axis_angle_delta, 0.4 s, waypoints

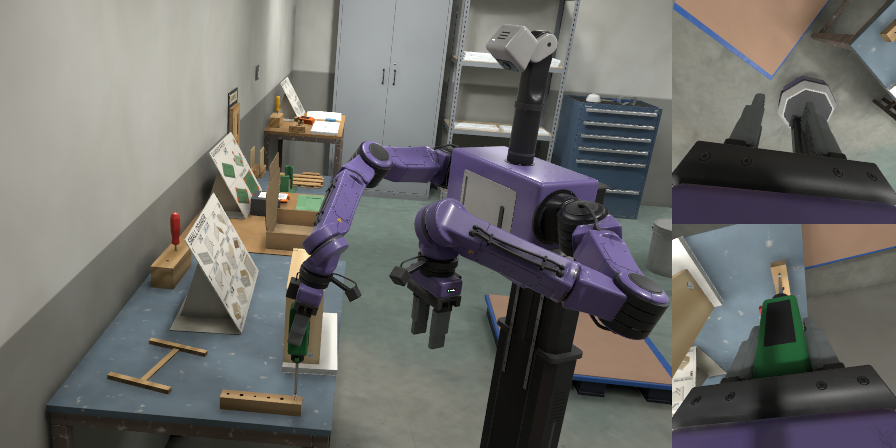R 608 39 200, 21 -10 -97, 45 89 0, 46. L 468 313 319, 1 1 -100, 4 -100 -1, 45. Base. Camera 1077 1171 878, -41 -85 -33, -91 41 7

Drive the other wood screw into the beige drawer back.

right position: -0.1 0.0 3.5; rotation: 0.37 -0.93 -0.01 0.1; gripper: 3.6
left position: -0.1 0.0 0.1; rotation: 0.03 -1.00 -0.01 0.1
base: 0.0 0.0 0.0
